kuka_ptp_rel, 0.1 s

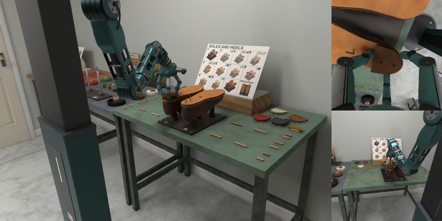R joints -20 12 115 -21 -93 -154, 461 96 168, -1 0 -100, -97 25 1, 70, tips 0 -42 153, 38 22 152, -37 22 152. Torso joints 780. Base. Camera -402 -831 553, 62 70 -35, 73 -68 -6

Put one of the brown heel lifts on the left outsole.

PTP_REL {A1 -0.01, A2 -0.06, A3 -0.10, A4 0.00, A5 0.15, A6 0.07}
GRIP(54.7)
